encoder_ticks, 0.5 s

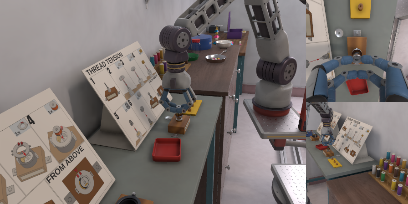R joints -38 24 96 0 61 -129, 750 343 77, 0 0 -100, -97 22 0, 16, tips 18 -16 130, 18 16 130, -18 6 128, -18 -6 128. Torso joints 276. Base. Camera 729 1150 484, 12 -90 -41, -99 -10 -7
1612,2317,3140,2048,2737,583,16,18,-16,130,18,16,130,-18,6,128,-18,-6,128,276,0,0,2048

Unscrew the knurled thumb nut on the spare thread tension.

1605,2303,3164,2051,2724,158,1,18,-1,122,18,-7,116,-18,-8,118,-18,9,118,276,0,0,2048
